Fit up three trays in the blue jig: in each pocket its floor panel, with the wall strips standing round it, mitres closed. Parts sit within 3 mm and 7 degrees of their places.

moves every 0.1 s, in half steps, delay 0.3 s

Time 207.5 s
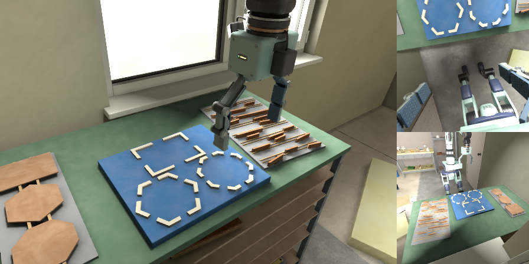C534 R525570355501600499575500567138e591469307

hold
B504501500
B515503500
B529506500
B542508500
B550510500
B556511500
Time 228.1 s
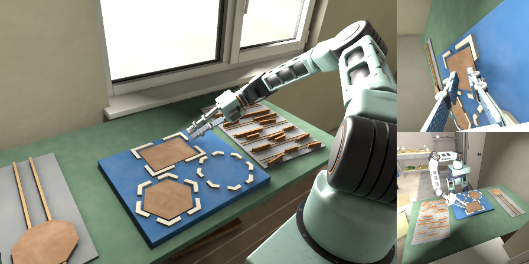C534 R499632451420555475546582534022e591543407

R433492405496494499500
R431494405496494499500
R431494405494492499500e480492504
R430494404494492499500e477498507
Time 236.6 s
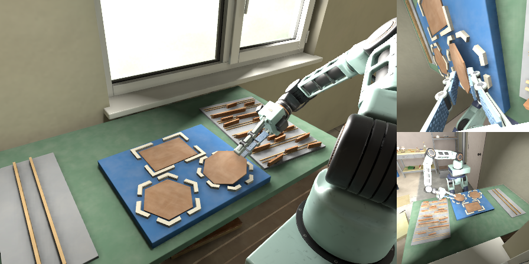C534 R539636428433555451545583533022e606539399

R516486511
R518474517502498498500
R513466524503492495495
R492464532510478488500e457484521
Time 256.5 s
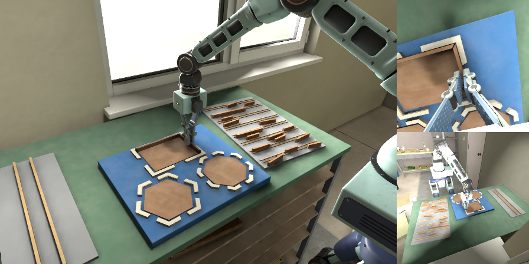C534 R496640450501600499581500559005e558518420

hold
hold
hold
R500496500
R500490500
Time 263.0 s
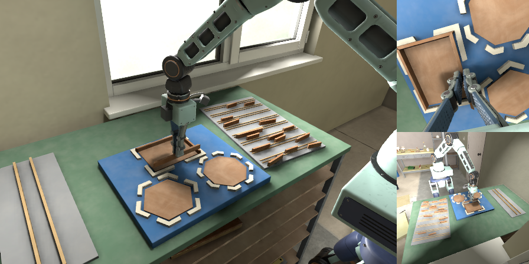C534 R488634424500600500559500420005e547507393

hold
R502504500498500500500
R502510500
R502514502
R500516502
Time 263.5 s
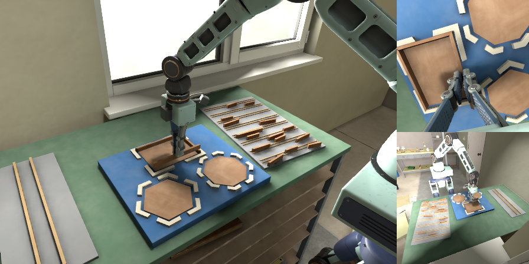C534 R488634424500600500559500420005e547507394

R500518502
R501516504
R502510502
R502504498
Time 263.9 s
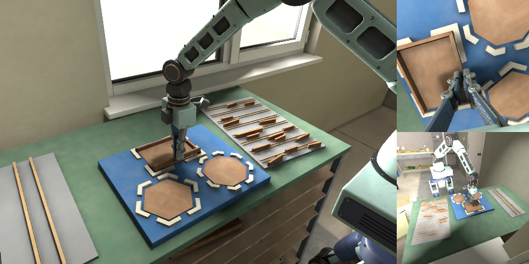C534 R488637424500600499559499420005e547509395

R501504496
R500506498
R500508500
R500506502
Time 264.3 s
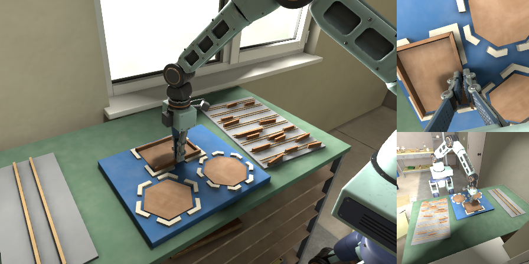C534 R488639424500600499559499420005e546510395

hold
R500500500
hold
hold
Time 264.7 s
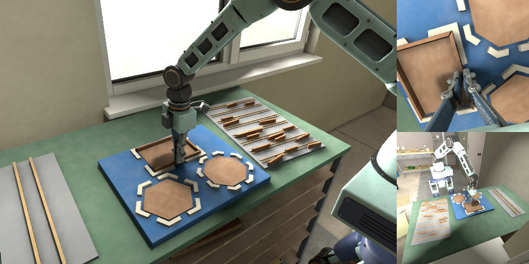C534 R488640424500600499559499420005e545511396

R500500500500502500511
hold
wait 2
R500496500
R500490500
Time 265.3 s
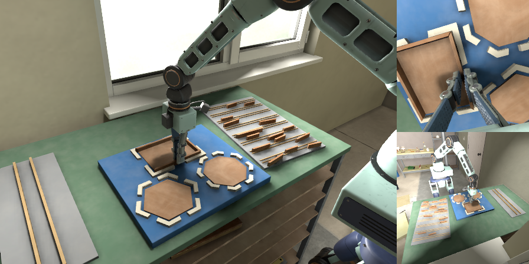C534 R488640424500600499559499419014e545511395

R505480503
R510472508
R527470523
R551476541500502500500
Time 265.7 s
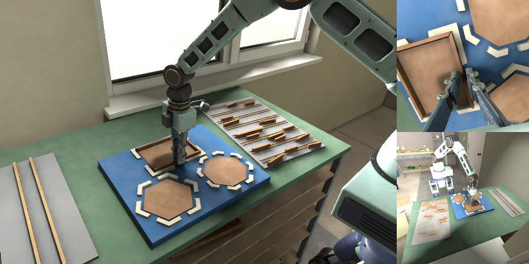C534 R488639424500600499559499419017e546510395

R577484558498506500500
R593490570498506500500
R598494575500506500500
R601496578500506498500
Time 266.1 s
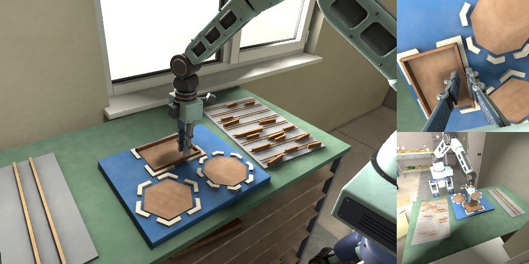C534 R493634428500600499559499419017e551505397

R603498580500506498500
R603500580500506500500e553492545
R603504580502506500500e554498547
R603514578502506498500
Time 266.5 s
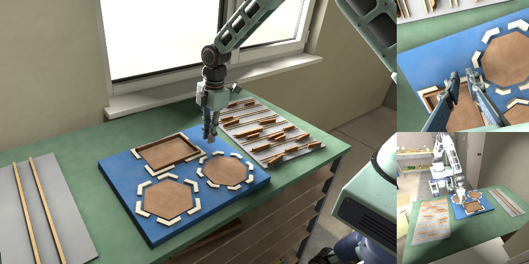C534 R513632443499600499555499416017e562499405

R593520572500506498500
R586526567500506500500
R572524555500506500500
R550518537
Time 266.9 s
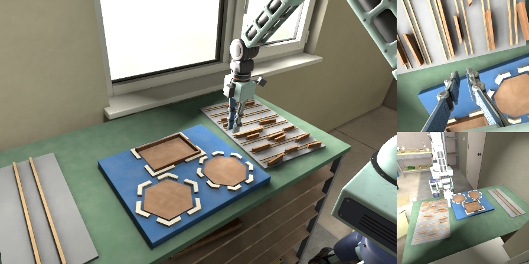C534 R538633463500600499551499414017e573499416

R524510520
R509504506
hold
R500500500
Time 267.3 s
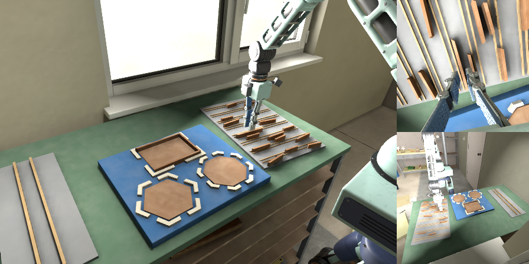C534 R552638475499600498547499412017e580503424

hold
hold
R500514500
R502528500502500500500
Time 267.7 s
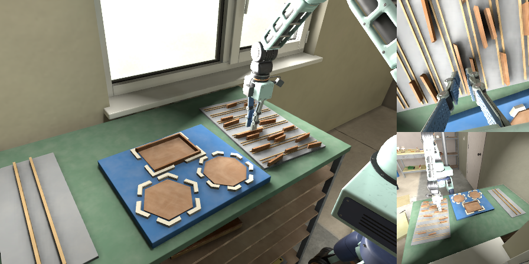C534 R555639476500600499547499412017e581503424

R502528500
R500518500500500500483
R500508500
R500502500
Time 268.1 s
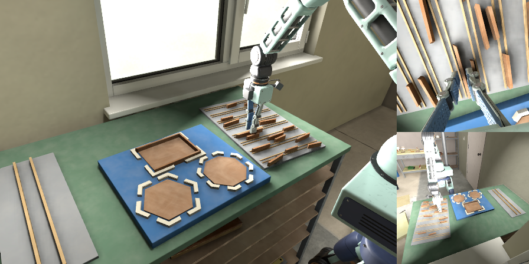C534 R555642476500600499547499412017e580505425

hold
hold
hold
R500498500
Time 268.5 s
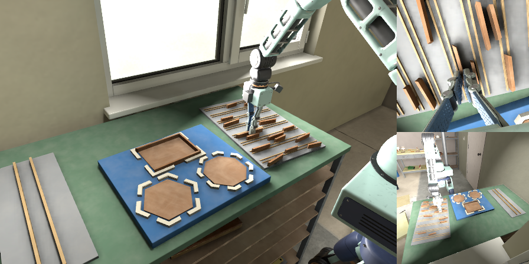C534 R555644476500600499547499412006e579507426

R500490500
R500480500
R498464498
R491452496500496498500
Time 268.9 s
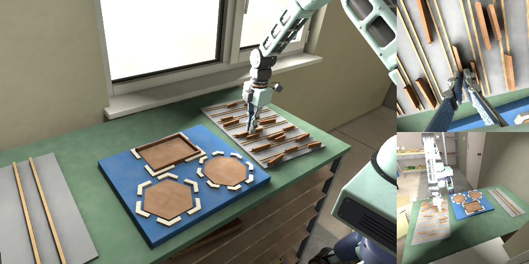C534 R555644476500600499547499412005e579507426

R471452485500486498500
R448462471500474500500
R422476456500460500500e481488477
R400488446500448500500e470498479
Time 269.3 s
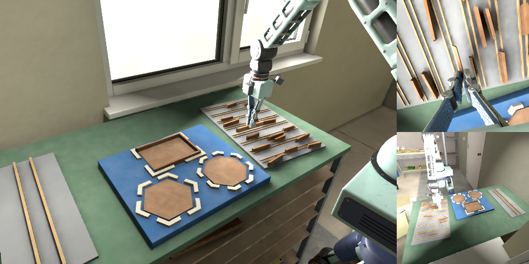C534 R553635476500600499549499413005e580502423

R389494440500442498500e459506479
R388496438500442498500
R386496439500442500500
R390496438500442502500
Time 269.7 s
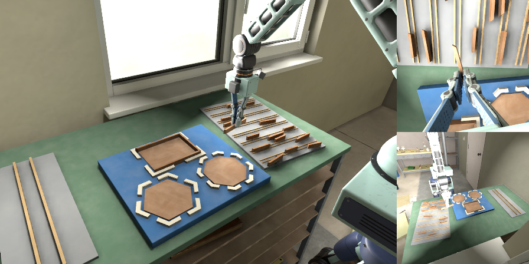C534 R535631465501600500575499434005e576499418

R388496438498442502500
R386496439498442500500
R389502440500442500500
R391506440500442502500
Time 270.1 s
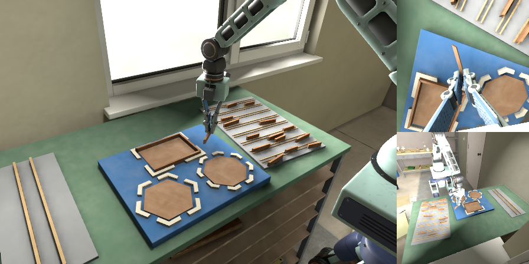C534 R511630451501600500596499473005e566502413

R388508438500442502500
R391512440500444502500
R397516443500448502500
R411516452500454502500
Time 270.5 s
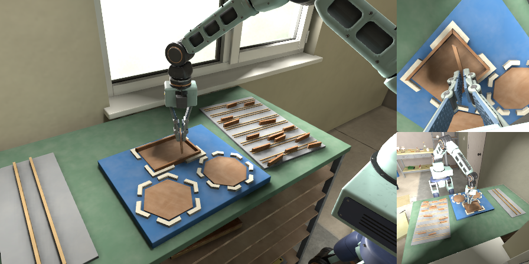C534 R486630438501600500598499518005e554511409

R434512466500466502500
R457508478500478502500
R480504490500490502500
hold
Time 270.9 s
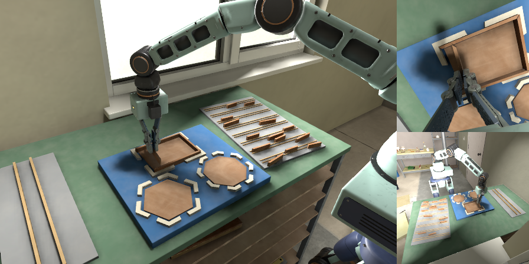C534 R465633426501600500585499553005e542525404

R500500500500500500500
hold
R500500500
hold
R498504500
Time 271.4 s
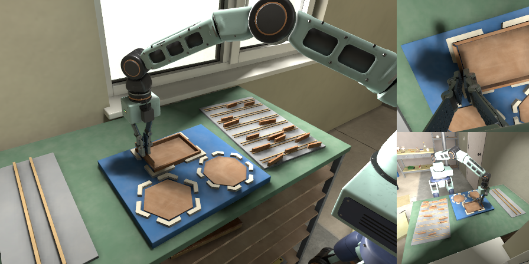C534 R461634424501600500581499559005e539530402

R496510501498498498500
R498516500
R500518502
R502516502
R502516502
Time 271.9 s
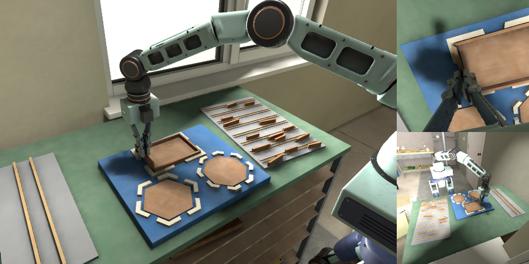C534 R461635424501600499580499559005e538532402

R500510502
R498504500
R498504498
R498506498
